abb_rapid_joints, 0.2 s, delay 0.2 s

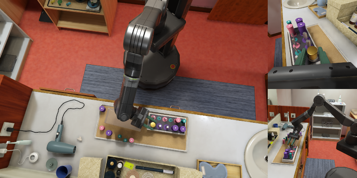R joints -31 67 62 68 64 60, 497 453 76, -31 79 -53, 93 37 0, 35. Torso joints 404. Camera 621 437 1073, -18 -21 -96, -74 67 0
MoveAbsJ [-31.3,67.2,61.6,68.5,63.9,59.6], vmax, fine, tool0;
g_MoveTo 35.1;
Set_torso [403.9];

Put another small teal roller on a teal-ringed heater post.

MoveAbsJ [-31.0,63.7,61.9,66.8,65.4,63.0], vmax, fine, tool0;
